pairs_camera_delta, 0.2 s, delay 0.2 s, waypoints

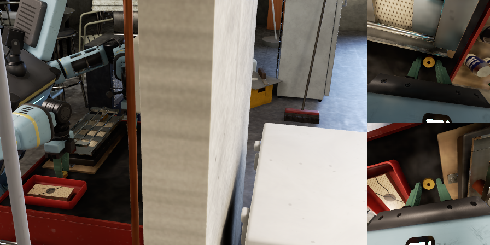R -390 155 1554, -1 91 40, 22 -39 89, 38. L -199 17 1874, -2 92 39, 22 -38 90, 36. Base. Camera 798, 1 -91 -40

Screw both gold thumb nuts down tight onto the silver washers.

R: position x=-1 y=+3 z=+2 rotation rx=+0.4 ry=-0.2 rz=+0.1 grip=-23 | L: position x=+0 y=+3 z=+1 rotation rx=+0.0 ry=+0.3 rz=+0.2 grip=-21 | base forward=+0 left=+1 turn_left=+0.0
